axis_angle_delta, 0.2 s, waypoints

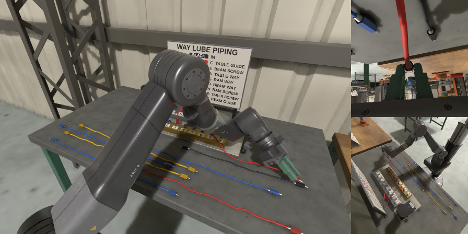R 577 -439 875, -19 -78 -59, 97 -25 3, 13. Base. Camera 27 -307 1356, 74 42 -53, 49 -87 0

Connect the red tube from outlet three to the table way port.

position: 0.8 2.3 4.6; rotation: 0.69 -0.57 -0.44 6.8; gripper: 0.0
base: 0.0 0.0 0.0
